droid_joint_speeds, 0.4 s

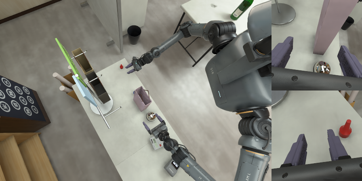R joints -2 47 -32 92 1 -18 -132, 524 -334 74, 80 14 -59, 17 -99 0, 44. L joints 78 66 -121 120 0 2 -119, 426 129 241, 35 -77 -53, -91 -42 0, 94. Torso joints 683. Base. Camera 593 184 1186, -10 -28 -96, -99 14 6

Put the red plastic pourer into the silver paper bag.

[0.20, 0.05, 0.03, -0.39, -0.21, 0.30, 0.10, 0.53, 0.01, 0.01, 0.00, 0.00, -0.01, 0.01, 0.00, 0.00, 0.000, 0.000, 0.000, 0.000]
